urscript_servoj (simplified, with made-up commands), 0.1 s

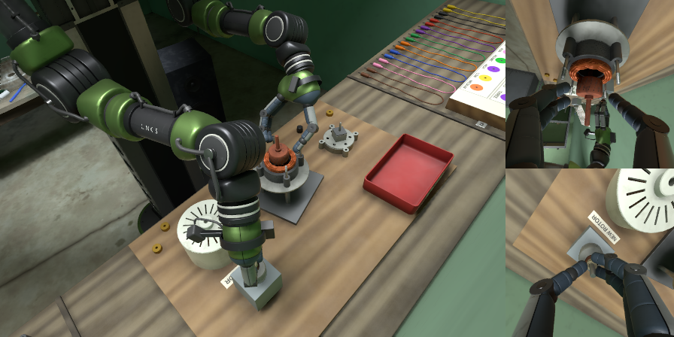R joints -14 21 74 -32 -74 -121, 631 -136 133, -2 2 -100, -75 66 2, 6, tips 0 -12 145, 12 10 146, -12 12 146. L joints 2 -12 110 31 -48 -160, 492 95 173, 17 -68 -71, 97 25 -1, 56, tips 0 37 146, 12 -36 147, -12 -36 147. Torso joints 759. Base. Camera 841 -254 658, -53 39 -75, 69 72 -11
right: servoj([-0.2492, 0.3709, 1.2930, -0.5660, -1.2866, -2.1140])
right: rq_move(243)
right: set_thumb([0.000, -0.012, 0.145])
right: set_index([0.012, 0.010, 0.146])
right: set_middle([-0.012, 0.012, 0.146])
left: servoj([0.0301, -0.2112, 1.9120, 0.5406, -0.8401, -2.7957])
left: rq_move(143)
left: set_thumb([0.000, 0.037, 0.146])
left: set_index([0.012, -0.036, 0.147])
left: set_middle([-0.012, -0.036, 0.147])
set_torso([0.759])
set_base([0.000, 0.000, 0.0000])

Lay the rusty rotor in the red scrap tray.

right: rq_move(255)
right: set_thumb([0.000, -0.008, 0.143])
right: set_index([0.012, 0.008, 0.145])
right: set_middle([-0.012, 0.009, 0.145])
left: servoj([-0.0021, -0.2059, 1.8692, 0.5286, -0.7906, -2.7841])
left: set_thumb([0.000, 0.037, 0.145])
left: set_middle([-0.012, -0.035, 0.147])
set_base([0.000, 0.000, 0.0002])
